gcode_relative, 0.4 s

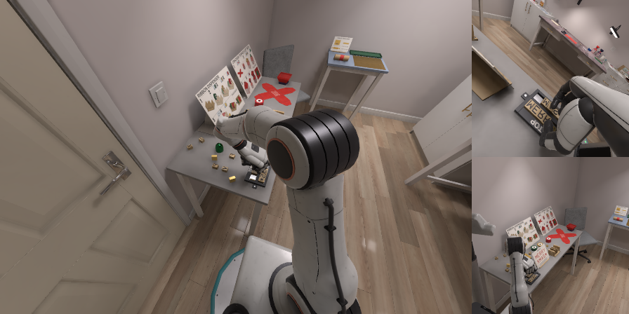R 502 247 59, 3 1 -100, 16 -99 -1, 18, tips 24 39 154, 24 94 157, 9 62 101, -14 58 88, -31 56 81. Base. Camera 14 183 721, 60 21 -77, 33 -95 0

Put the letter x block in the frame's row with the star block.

G91 G1 X10.2 Y8.2 Z25.3 A-0.8 B2.6 C23.2 S17.1
M100 (middle) 0.0 -0.1 0.9
M100 (ring) -0.1 0.2 4.4
M100 (little) 1.1 -0.7 1.9
